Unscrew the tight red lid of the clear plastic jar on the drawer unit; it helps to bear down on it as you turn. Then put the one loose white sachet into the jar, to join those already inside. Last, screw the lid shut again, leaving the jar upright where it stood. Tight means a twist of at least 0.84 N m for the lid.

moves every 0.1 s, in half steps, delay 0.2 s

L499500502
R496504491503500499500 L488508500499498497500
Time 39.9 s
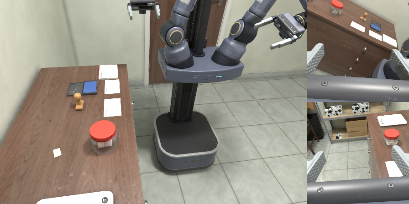C539 R492571482515533407401502485110e554521527 L609575448407533481470467590110e655521529

R489512475507498495500 L471522498500496491500
R480524454512496491500 L444544494503494483500
R472534434518494487500 L421564490505490475500
R468540418524492486500 L403578490504486468500
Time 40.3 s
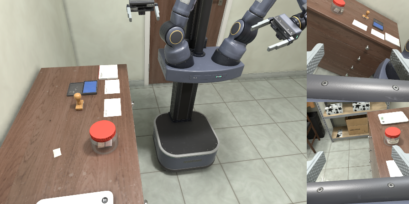C539 R491573479517536408401504484110e553521526 L605578448409536479467468589110e655521529

R466546405531490485500 L395586487502484464500
R462550399535490487500 L389588489500484463500
R463552397535488490500 L388586488496486466500
R464550400533488493500 L387580490493488471500
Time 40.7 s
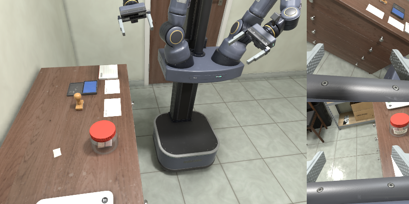C539 R484582461527550418404518479110e539517524 L585595445422556473453475585110e654520525

R465550398535488499500 L384576491491488475500
R467548399535488503500 L381570491489490483500
R468548397536488506500 L374566492485494490500
R467548399535490510500 L372562491482496499500
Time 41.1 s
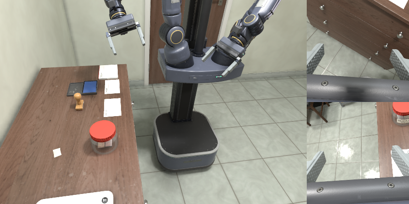C539 R477592440536567435407527476110e517516518 L562611443437569464442489581110e645521509

R469546398534490517500 L370554494480498507500e434572363
R471544395534492521500 L366542494477500517500e430590367
R474544394535494524500 L357530498473502524500
R473546396533498527500 L356524496471504532500
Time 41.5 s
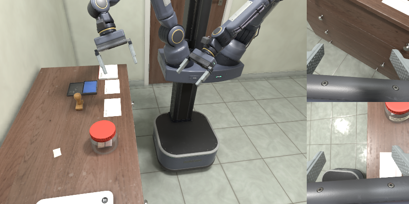C539 R470602419534584457407525475110e493522507 L536624441438564454440499580110e629529484

R474550399532498529500 L357524494471504539500
R472554402529500530500 L361528487471504544500e410658418
R471556404529502530500 L365532480472506546500e409668441
R473554416526504528500 L381538475475506541500e418654466
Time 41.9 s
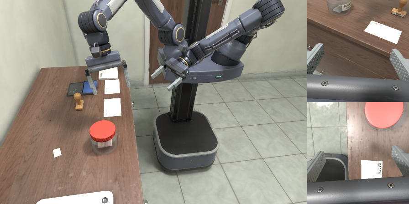C539 R465613397518596480404514478110e479536486 L506629440425538446442502581110e612553461

R477552430520504525500 L402544471484504530500
R482542449513502518500 L424542472490502517500
R487530465 L452532476
R494516483 L476520486
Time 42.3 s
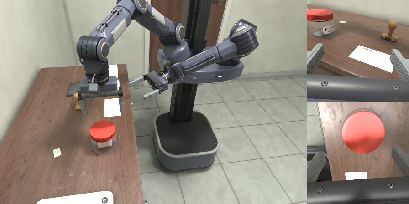C539 R459624380501600496402500481110e481553460 L483638434417511445444500583110e595583454

L492510493
hold
L503498499
hold
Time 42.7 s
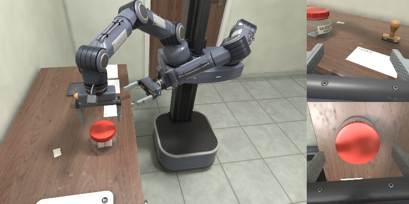C539 R458627377499600497402498481110e482561453 L478641432417509445444500583110e590591454

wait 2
R503496504 L503496504
hold
R503496504
hold
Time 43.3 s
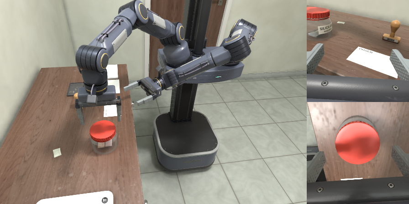C539 R458627377498600497402498481110e482560454 L478641431417509445444500583110e590591454

hold
R501518503503500499500
R501538503
R501548503504500497500
R501540503504500497500
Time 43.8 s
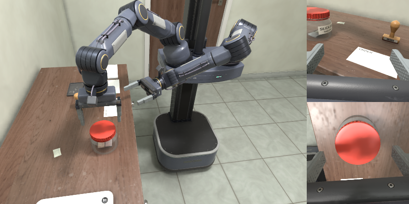C539 R458630377499600498402499481110e482561453 L478641432417509445444500583110e590590454

R503536504
R501526503
R501514503
hold
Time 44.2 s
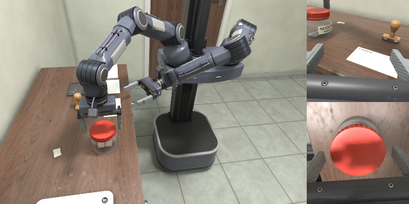C539 R458638377500600500402500481110e481566451 L478641432417509445444500583110e590590454

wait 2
R503496504500500500460
R503496504500500500460
R503496502500500500460
hold
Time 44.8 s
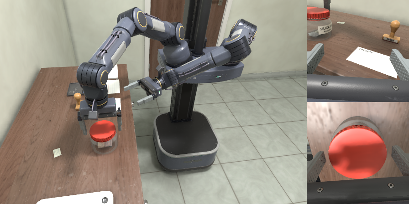C539 R458640377500600500402500481110e481566451 L478641432417509445444500583110e590590454

R502498501500500500460
R501498503500500500460
R501498503499500502490
R501498503499500502490
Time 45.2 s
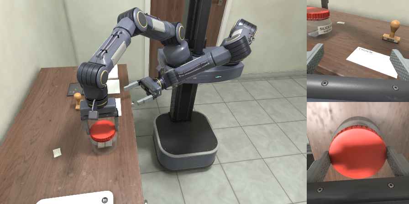C539 R458640377500600500402500481089e481567451 L478641432417509445444500583110e590590454

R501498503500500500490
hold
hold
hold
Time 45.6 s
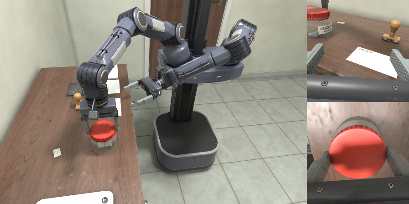C539 R458640377500600500402500481089e481566451 L478641432417509445444500583110e590590454

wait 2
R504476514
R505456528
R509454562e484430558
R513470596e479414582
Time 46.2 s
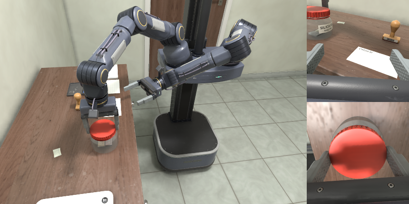C539 R458637378500600500402500481089e481565451 L478641431417509445444500583110e590590454

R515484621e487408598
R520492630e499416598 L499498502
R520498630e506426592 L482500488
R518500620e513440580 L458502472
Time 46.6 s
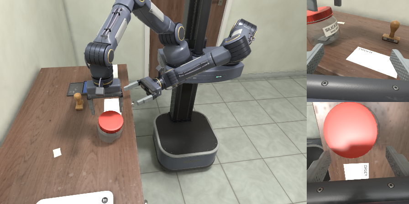C539 R460632398500600500402500481091e479548467 L478641432417509445444500583110e590590454

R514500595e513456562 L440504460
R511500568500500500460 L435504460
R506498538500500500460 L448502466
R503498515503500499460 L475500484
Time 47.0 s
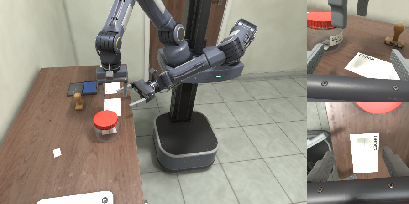C539 R463632419500600500402500481079e481535484 L469642425417509445444500583110e585594456

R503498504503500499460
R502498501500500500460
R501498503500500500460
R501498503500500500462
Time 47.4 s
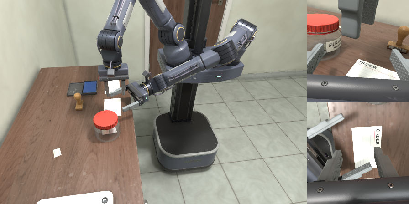C539 R464632422500600500402500481045e482533487 L463642422417509445444500583110e580597459

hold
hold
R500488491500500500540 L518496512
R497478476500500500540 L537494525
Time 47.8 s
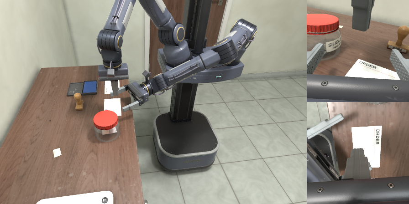C539 R463632422500600500402500481000e482533487 L463642422417509445444500583110e580597459

R495476451500500500540 L555490537
R493482434500500500540 L559490542
R489488421499500502540 L553492536
R487490413499500502540 L542494528
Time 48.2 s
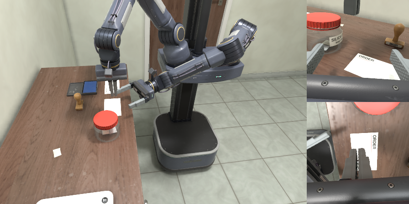C539 R463629415500600500402500481009e481534484 L471641427417509445444500583110e585594456

R488492418500500500540 L521496516
R491494429498500499540 L508498507
R493494446497500501540
R495494463499500502536
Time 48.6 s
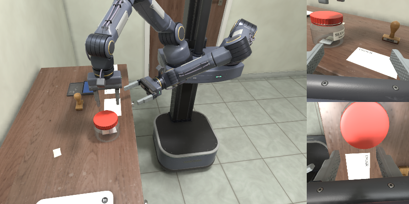C539 R460627398500600501402500481067e480543472 L478641432417509445444500583110e591591454

R498494483
R500498496
hold
hold
